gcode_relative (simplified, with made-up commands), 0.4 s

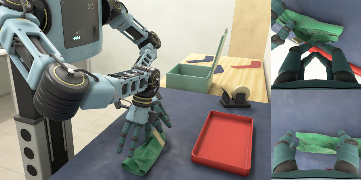R 342 -75 45, -9 -19 -98, 0 98 -19, 112, tips 19 -64 131, 19 64 131, -19 64 131, -19 -65 131. L 394 65 52, 67 -34 -66, 0 89 -45, 0, tips 19 6 129, 19 -7 131, -19 -5 132, -19 4 132. Base. Camera 623 -688 485, -39 85 -35, 91 42 1

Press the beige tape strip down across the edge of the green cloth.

T1 G91 G1 X5.5 Y-0.3 Z-6.2
